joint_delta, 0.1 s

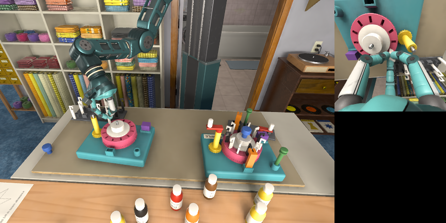R joints -21 32 70 42 -98 99, 499 238 134, -1 2 -100, 34 -94 -2, 2, tips 0 -9 152, 8 5 152, -8 5 152. Torso joints 839. Base. Camera 570 830 559, -39 -70 -59, -87 49 0

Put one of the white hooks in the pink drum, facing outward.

R500500499500501499501t500498500i501500500m499501500 B500500500
